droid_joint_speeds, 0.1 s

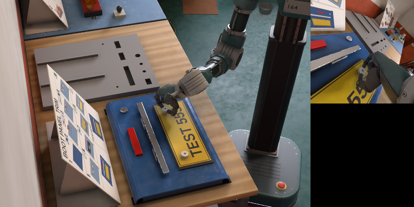R joints 6 7 15 103 -35 -116 93, 377 -391 46, 3 -3 -100, -54 -84 2, 10, tips 17 29 106, 18 64 108, 7 45 62, -10 42 56, -22 41 51. Torso joints 759. Base. Camera 1623 -111 1271, -71 -18 -68, -26 97 1

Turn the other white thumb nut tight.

[-0.01, 0.01, -0.01, 0.01, 0.01, 0.02, -0.03, 0.92, -0.005, -0.035, 0.015, -0.005, 0.040, 0.015, 0.000, 0.000, 0.000, 0.000, 0.000, 0.000, 0.000, 0.000, 0.000, 0.000, 0.000, 0.000, 0.00]
